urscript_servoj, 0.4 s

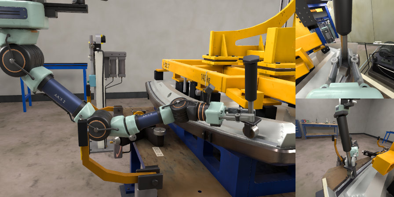R joints 14 43 66 -65 -30 -104, 726 -287 311, 75 -65 8, -61 -74 -29, 15. Torso joints 103. Base. Camera 245 -961 538, 21 95 -23, 98 -21 2
servoj([0.2379, 0.7424, 1.1579, -1.1312, -0.5289, -1.8164])
rq_move(215)
set_torso([0.103])
set_base([0.000, 0.000, 0.0000])

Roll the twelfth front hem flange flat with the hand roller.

servoj([0.2481, 0.7677, 1.0733, -1.1389, -0.5240, -1.8209])
rq_move(255)
set_torso([0.101])
set_base([0.000, 0.000, 0.0003])
